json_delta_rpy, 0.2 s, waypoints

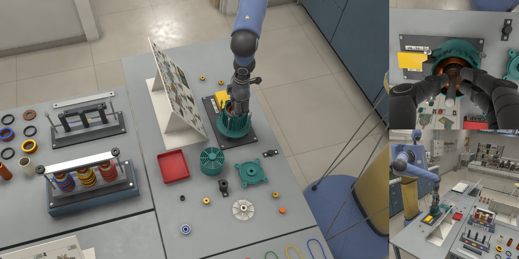R 631 -344 172, 0 -6 -100, 1 100 -6, 19, tips 0 -22 177, 15 20 178, -15 20 178. Base. Camera 1033 484 1357, -15 -54 -83, -96 27 0

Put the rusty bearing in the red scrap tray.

{"arm": {"position": {"x": 0.3, "y": 0.0, "z": 0.0}, "grip": 0.08, "thumb": {"thumb_x": 0.0, "thumb_y": 4.5, "thumb_z": 0.0}, "index": {"index_x": 0.0, "index_y": -4.5, "index_z": 0.0}, "middle": {"middle_x": 0.0, "middle_y": -4.5, "middle_z": 0.0}}, "base": {"forward": -0.6, "left": 0.3, "turn_left": 0.0}}
